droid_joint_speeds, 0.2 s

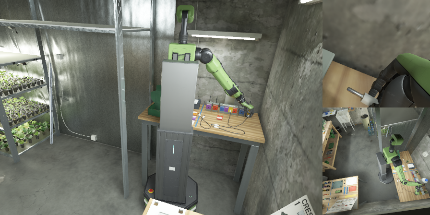R joints 2 43 59 -80 108, 298 -640 940, -6 -13 -99, -45 -88 15, 8, tips 13 33 124, 22 57 125, 4 55 125, -10 42 56. Torso joints 936. Base. Camera -1398 -47 1688, 91 11 -40, 14 -99 4

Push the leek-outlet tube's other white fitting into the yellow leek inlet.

[-0.03, 0.01, 0.03, -0.01, 0.02, 1.00, 0.000, 0.000, 0.000, 0.000, 0.000, 0.000, 0.000, 0.000, 0.000, 0.000, 0.000, 0.000, 0.000, 0.068, 0.000, -0.07]
